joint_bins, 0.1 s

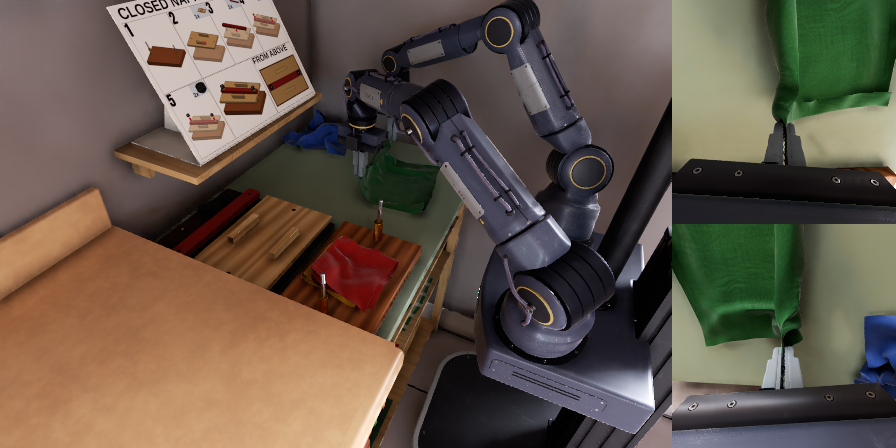R joints -15 41 -41 77 2 63 -116, 541 -348 89, 0 -8 -100, 99 14 -1, 2. L joints -32 67 9 48 -24 79 -54, 546 -122 88, -1 0 -100, -99 14 1, 2. Torso joints 438. Base. Camera 161 797 680, 35 -71 -61, -89 -45 1

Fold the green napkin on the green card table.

119 117 122 135 124 130 131 2 124 118 128 137 128 129 135 3 127 128 128 128
